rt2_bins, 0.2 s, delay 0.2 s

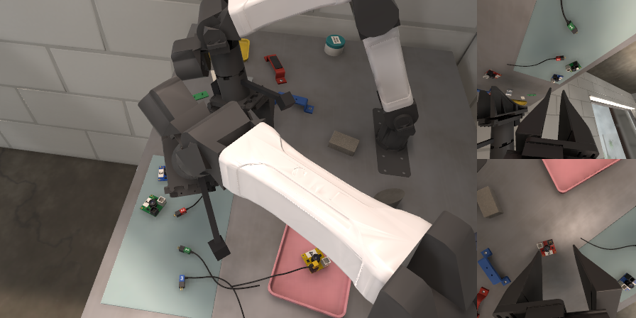R 352 -202 75, -27 16 -95, 47 88 2, 58. L 465 -20 119, 32 -45 -83, 91 40 13, 20. Camera 343 302 661, 7 -59 -80, -99 -14 2

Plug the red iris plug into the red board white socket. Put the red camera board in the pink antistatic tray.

0 127 123 120 129 137 135 58 129 123 120 172 120 68 190
